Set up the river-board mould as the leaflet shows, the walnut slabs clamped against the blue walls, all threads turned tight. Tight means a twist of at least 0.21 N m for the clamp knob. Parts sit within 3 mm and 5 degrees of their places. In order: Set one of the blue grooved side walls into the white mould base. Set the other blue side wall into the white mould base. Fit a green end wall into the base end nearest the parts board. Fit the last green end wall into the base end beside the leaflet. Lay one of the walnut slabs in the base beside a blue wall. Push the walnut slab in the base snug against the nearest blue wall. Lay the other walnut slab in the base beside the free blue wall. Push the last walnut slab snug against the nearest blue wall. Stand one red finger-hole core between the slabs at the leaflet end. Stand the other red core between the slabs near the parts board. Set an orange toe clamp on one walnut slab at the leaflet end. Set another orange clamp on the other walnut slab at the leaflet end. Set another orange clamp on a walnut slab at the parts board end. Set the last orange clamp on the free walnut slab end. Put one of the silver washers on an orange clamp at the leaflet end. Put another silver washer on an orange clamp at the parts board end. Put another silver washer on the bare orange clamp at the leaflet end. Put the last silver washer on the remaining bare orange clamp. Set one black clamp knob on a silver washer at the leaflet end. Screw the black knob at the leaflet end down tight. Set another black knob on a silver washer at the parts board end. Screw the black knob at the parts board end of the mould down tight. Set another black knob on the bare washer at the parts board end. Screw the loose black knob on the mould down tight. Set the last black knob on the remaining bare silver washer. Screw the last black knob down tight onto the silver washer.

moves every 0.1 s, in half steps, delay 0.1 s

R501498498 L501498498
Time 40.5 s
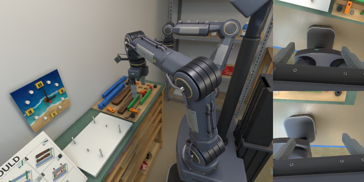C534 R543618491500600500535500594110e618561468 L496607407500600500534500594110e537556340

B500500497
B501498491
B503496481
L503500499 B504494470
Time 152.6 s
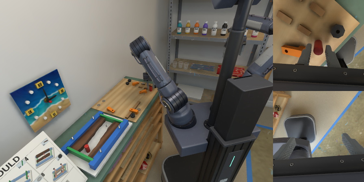C534 R658618512500600500598500520110e678561436 L516675514500600500600500504032e500571453

hold
hold
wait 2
L499486497
L496470494500498500500
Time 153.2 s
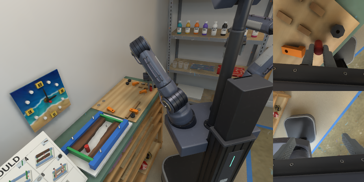C534 R658618512500600500598500520110e678561436 L516675514500600500600500504020e500571453

L483450479500496500500
L469440459500494500500
L449452434500490500500
L437474417500486500500
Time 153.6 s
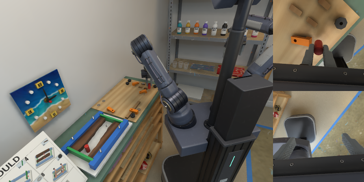C534 R658618512500600500598500520110e678561436 L512665509500600500600500507020e502567445

L428488408500484500500
L428492408500484500500
L428492408500484500500
L428492408499484502500
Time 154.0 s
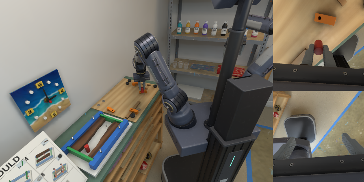C534 R658618512500600500598500520110e678561436 L497663490501600500598499519020e508561428

L428492408497484501500
L428492408497484501500
L428494408500484500500
L430494409500486500500
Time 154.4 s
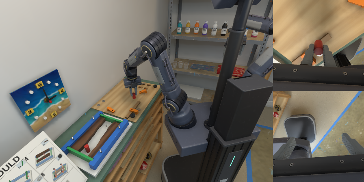C534 R658618512500600500598500520110e678561436 L482661471500600500595500530020e515558418

L430492409500486500500
L427492408499484502500
L428492408499484502500
L429494411499484502500
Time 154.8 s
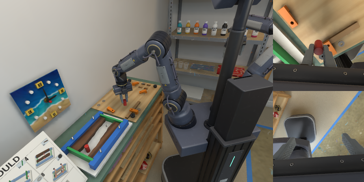C534 R658618512500600500598500520110e678561436 L468660453500600500592499540020e520557415

L428494408498484499500
L428494408498484499500
L429496411499484502500
L431500412499486502500
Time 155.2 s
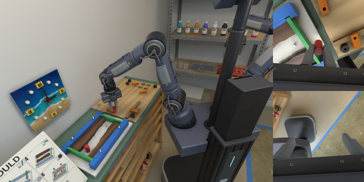C534 R658618512500600500598500520110e678561436 L453659434501600500586499550020e517557417

L444516427499488502500
L460532448499492502500
L478536472500494500500
L493528488
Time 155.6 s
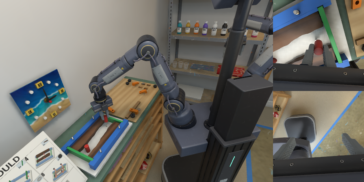C534 R658618512500600500598500520110e678561436 L442663420500600500582500557020e508561421

L501514498
hold
hold
L500498500
L500500500
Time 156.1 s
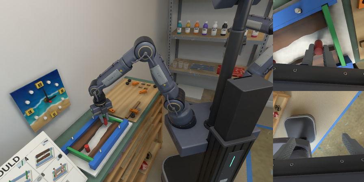C534 R658618512500600500598500520110e678561436 L442666419501600500582500558020e505562421

L501504498
L501508498
L501510498499500502500
L503510499
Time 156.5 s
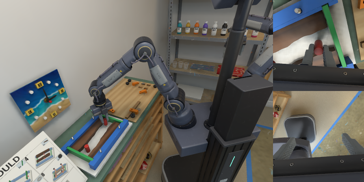C534 R658618512500600500598500520110e678561436 L442667419500600500582500558020e505562422

L503510499
L502512501
L500512500
L501510498
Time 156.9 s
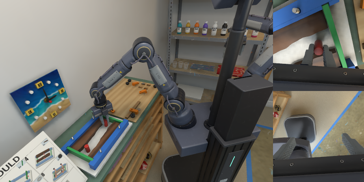C534 R658618512500600500598500520110e678561436 L442670419500600500582500558020e504563422

L501510498
L503510499
hold
hold
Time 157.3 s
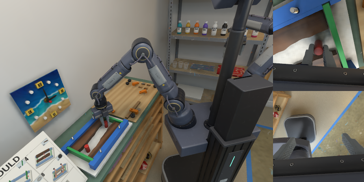C534 R658618512500600500598500520110e678561436 L442672419500600500582501558020e502564422

L500502500500500500512
hold
hold
hold
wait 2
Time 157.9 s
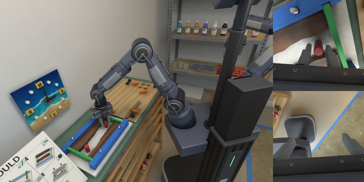C534 R658618512500600500598500520110e678561436 L442672419500600500582500558032e502564422

L503498499
hold
hold
L500496500
L500488500
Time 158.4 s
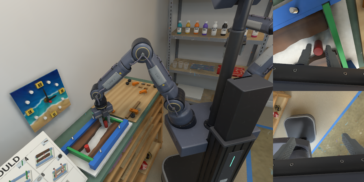C534 R658618512500600500598500520110e678561436 L442672419500600500582500558032e502564422

L501474503
L502454514500496500500
L502442529500492500500
L503452559500484500500
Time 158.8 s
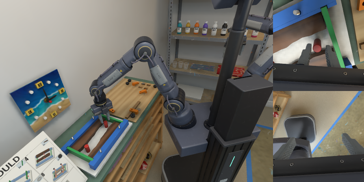C534 R658618512500600500598500520110e678561436 L442666421500600500581501559032e505562422

L503474581500478500500
L505494593500476500500
L504502599500474500500
L504508595500474500500
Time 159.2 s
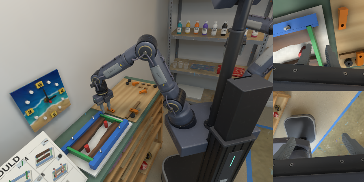C534 R658618512500600500598500520110e678561436 L442661438500600499571501571032e508561422

L504512590503474499500e474512517
L503524577503478499500
L504532553500484500500
L503532530500492500500
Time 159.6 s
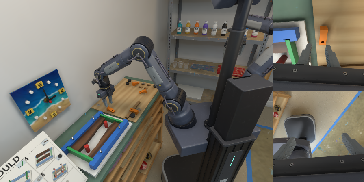C534 R658618512500600500598500520110e678561436 L443665456500600500558500582032e502563426

L501524512
hold
L501502498
hold
